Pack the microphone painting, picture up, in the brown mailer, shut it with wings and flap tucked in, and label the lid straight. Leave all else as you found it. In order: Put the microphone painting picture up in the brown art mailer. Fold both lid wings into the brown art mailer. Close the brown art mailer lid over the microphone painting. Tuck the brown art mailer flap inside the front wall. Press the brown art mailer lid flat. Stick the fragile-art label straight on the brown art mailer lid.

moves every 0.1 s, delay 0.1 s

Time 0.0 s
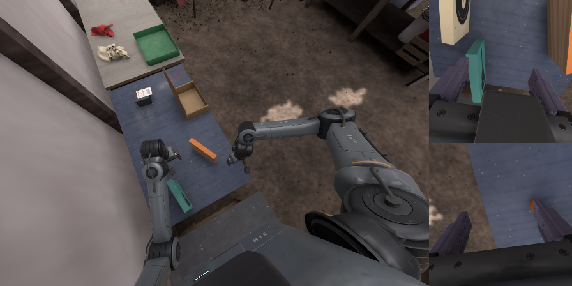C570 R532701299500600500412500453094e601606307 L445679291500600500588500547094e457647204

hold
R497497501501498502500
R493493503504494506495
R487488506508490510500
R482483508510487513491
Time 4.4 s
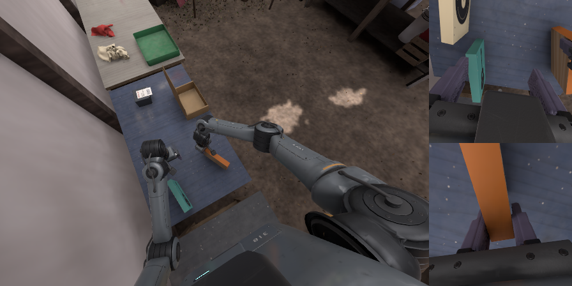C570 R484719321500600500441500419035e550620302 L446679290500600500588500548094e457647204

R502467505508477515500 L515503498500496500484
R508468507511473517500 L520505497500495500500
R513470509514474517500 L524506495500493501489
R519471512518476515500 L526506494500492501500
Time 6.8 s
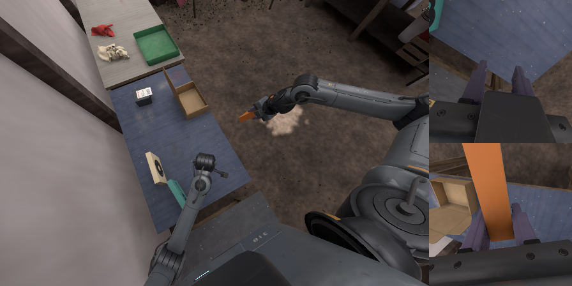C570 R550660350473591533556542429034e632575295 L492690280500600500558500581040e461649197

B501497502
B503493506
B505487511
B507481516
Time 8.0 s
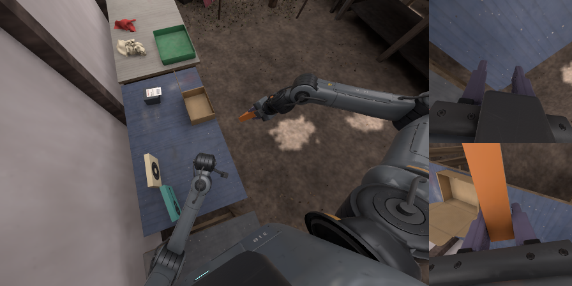C570 R549660350474591533556542429034e632575296 L491690280500600500558500581040e461649197

B524444547
B525441550
R500499501 B527439552
B528437554
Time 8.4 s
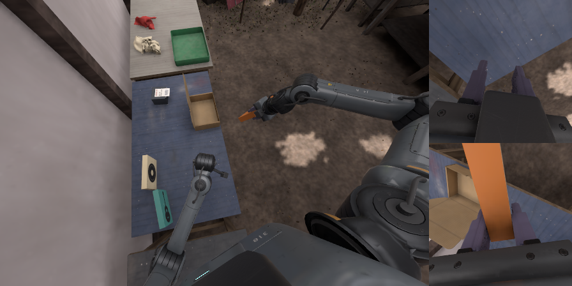C570 R549660349474591533556542429034e632575296 L491690280500600500558500581040e461649197

B528435555
B529434556
B529433557
B529433557
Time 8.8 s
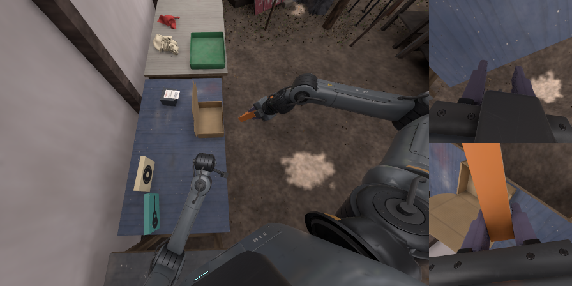C570 R550660349474591533556542429034e632575296 L492690280500600500558500581040e461649197

B529434557
B529434556
B529435555
B528436554
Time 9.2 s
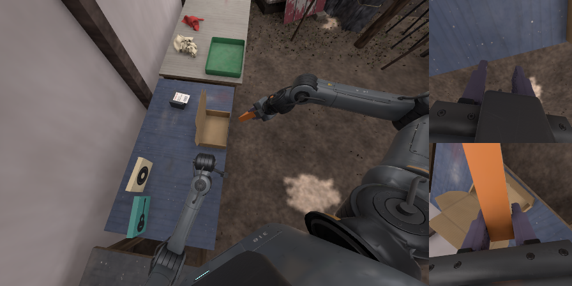C570 R550660350474591533556542429034e632575296 L492690280500600500558500581040e461649197

B527438553
B526440552
B525442550
B524445546
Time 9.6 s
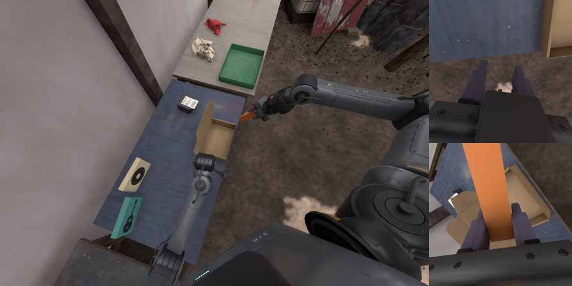C570 R550660350474591533556542429034e632575296 L492690280500600500558500581040e461649197

B522449543
B520452540
B518456538
B517460534
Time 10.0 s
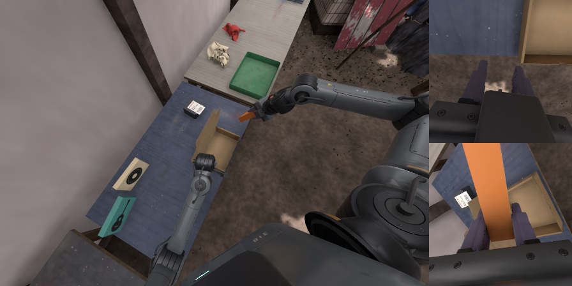C570 R549660350474591533556542429034e632575296 L492690280500600500558500581040e461649197

B515465530
B512469526
B510474522
B508479517
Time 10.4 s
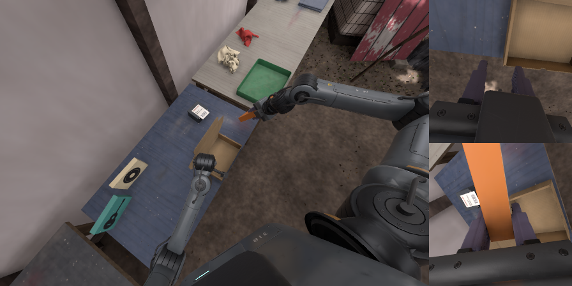C570 R549660350474591533556542429034e632575296 L492690280500600500558500581040e461649197

B507484513
B504489509
B502494505
hold
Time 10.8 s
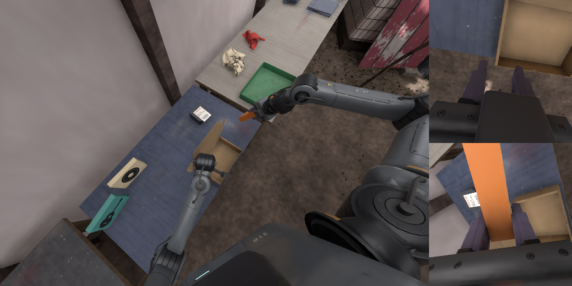C570 R550660350474591533556542429034e632575295 L492690281500600500558500581040e461649197

hold
hold
hold
hold
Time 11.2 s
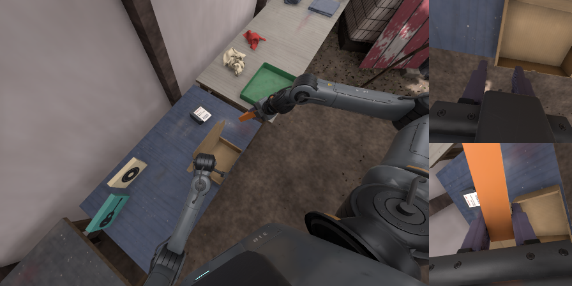C570 R550660350474591533556542429034e632575296 L492690280500600500558500581040e461649197

R500500500
R500503500e500504500 L500504500e500504500
R500510500e500511500 L500511500e500511500
R500517500e500517500 L500518500e500518500
R500522500e500521500 L500523500e500521500
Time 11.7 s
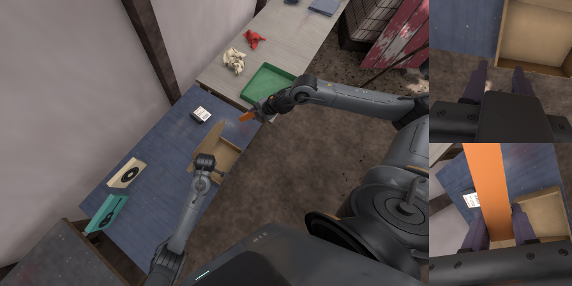C570 R549660349474591533556542429034e632575296 L492690280500600500558500581040e461649197

R501525501e500523500 L500526500e501521499
R501523500e500521500 L500523500e501520499
R500519500e500519500 L500520500e500520500
R500517501e500519500 L500519501e500520501
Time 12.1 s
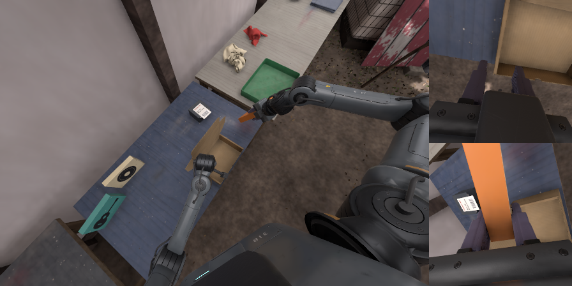C570 R550662349474591533556542429034e632575296 L492692280500600500558500581040e461649196

R500519500e500520500 L500520501e500520500
R500519500e500520500 L500520500e500520500
R500519500e500520500 L500520500e500520500
R500518501e500520500 L500519500e500520500
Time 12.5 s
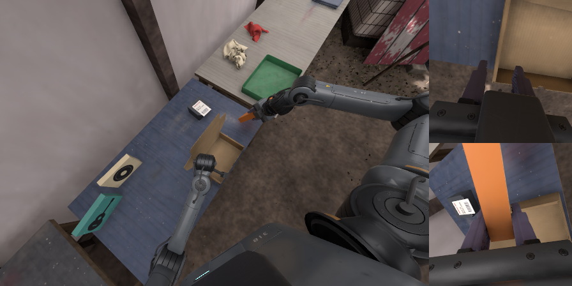C570 R549662349474591533556542429034e632575296 L492692280500600500558500581040e461649196

R501519500e500520500 L500519500e500520500
R501517500e501519499 L500518500e500520501
R500513500e501518499 L500514500e499520502
R500506501e501511500 L500507501e499513502
